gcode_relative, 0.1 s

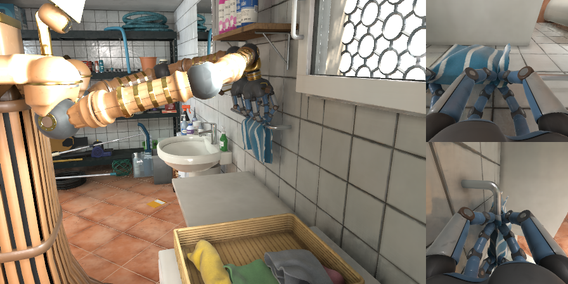R 853 -74 372, 26 -1 -97, -66 73 -18, 16, tips 0 -19 175, 16 3 175, 1 16 175, -17 -3 175. L 861 88 371, 28 -2 -96, -64 74 -20, 16, tips 0 17 176, 15 1 175, -1 -18 176, -17 -3 174. Base. Camera 252 -1242 611, 29 92 -25, 95 -30 -1

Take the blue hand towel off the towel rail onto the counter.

T1 G91 G1 X0.0 Y0.0 Z0.0 A0.0 B0.0 C0.0 S0.3
T2 G91 G1 X-0.5 Y0.3 Z1.6 A0.3 B-0.2 C0.5 S1.0
